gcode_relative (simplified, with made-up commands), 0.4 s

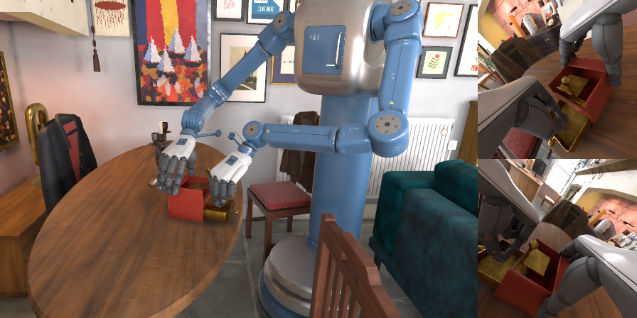R 703 -225 105, 16 10 -98, 85 49 19, 131, tips 22 -10 177, 30 147 178, 6 138 180, -18 137 173, -39 138 151. L 634 -93 71, 1 -14 -99, -100 -3 -1, 0, tips 21 -51 177, 23 -79 179, 9 -62 96, -14 -58 86, -30 -57 78. Camera 1367 704 583, -69 -66 -31, -70 71 3

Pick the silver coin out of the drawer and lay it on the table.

T1 G91 G1 X0.0 Y0.0 Z0.0 A0.0 B0.0 C0.0 S113.3
T1 M100 (index) 0.0 -1.0 0.0
T1 M100 (middle) 1.1 -1.5 -1.0
T1 M100 (ring) 0.1 -1.2 -0.5
T2 G91 G1 X24.6 Y16.7 Z10.3
